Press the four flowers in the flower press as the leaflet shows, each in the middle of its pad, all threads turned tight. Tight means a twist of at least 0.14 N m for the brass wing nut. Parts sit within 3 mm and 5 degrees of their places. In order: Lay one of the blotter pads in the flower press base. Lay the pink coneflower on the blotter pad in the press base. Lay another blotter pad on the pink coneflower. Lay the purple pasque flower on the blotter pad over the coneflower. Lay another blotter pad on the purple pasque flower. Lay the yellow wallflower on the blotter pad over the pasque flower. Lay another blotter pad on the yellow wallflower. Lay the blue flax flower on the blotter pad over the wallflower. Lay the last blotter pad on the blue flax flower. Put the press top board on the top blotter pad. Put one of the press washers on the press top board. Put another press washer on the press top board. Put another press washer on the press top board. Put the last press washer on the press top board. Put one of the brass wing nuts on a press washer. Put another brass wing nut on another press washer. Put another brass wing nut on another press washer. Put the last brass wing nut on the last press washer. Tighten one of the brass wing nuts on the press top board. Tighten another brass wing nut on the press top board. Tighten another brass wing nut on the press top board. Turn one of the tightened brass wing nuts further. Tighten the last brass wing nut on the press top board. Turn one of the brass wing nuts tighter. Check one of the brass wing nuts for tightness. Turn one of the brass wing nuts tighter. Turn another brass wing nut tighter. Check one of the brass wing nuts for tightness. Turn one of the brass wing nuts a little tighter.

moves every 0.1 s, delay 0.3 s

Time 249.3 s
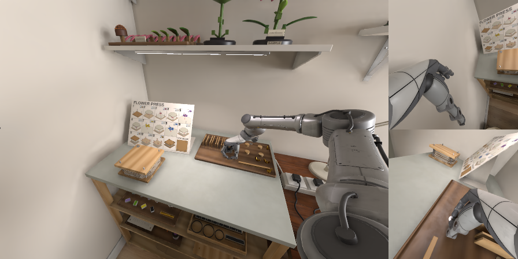C530 R551638398493598479405500532003t517537622i518565624m507547571r489544563e611552331 L372546312500600500545500411104t509510633i525388635m506387635r489387631e356518210 E473530

R500483499m500500502r500500502
R499486499
R500489499
R500494499
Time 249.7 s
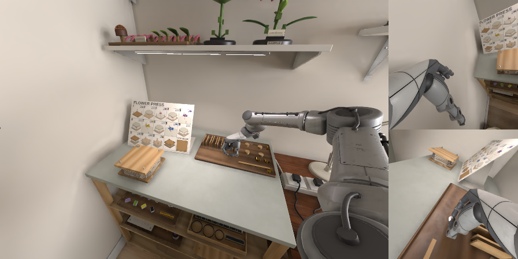C530 R552632398493598479405500532003t517537623i519565624m507548570r489545562e612549330 L372546312500600500545500411104t509510633i525388635m506387635r489387631e356518210 E473530

hold
hold
hold
R495497497
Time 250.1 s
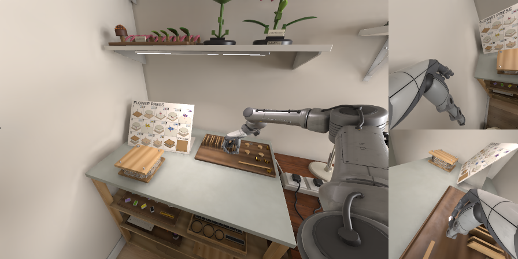C530 R551629398493598479405500532003t517537623i519565624m507547571r489545563e613547329 L372546312500600500545500411104t509510633i525388635m506387635r489387631e356518210 E473530

R487495495501500500500
R476491492502501501500e496492502
R466487490
R457484489502501500500
R451484488502502500500
